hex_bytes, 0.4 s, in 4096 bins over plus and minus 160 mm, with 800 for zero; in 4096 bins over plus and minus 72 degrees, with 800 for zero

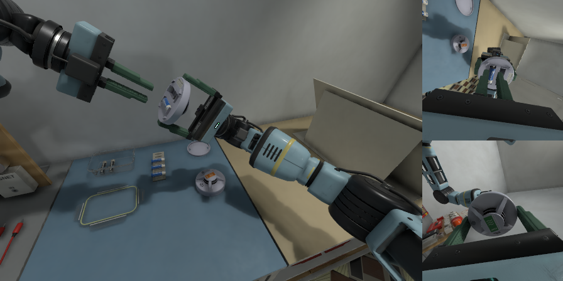R -73 153 331, -73 -61 -32, 55 -79 25, 99. L -134 128 329, 76 59 28, 55 -81 21, 18. Base. Camera 471, 0 61 79, 100 0 0

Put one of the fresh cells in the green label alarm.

80080080080080080031481A7D379080A8067DAD69800800800
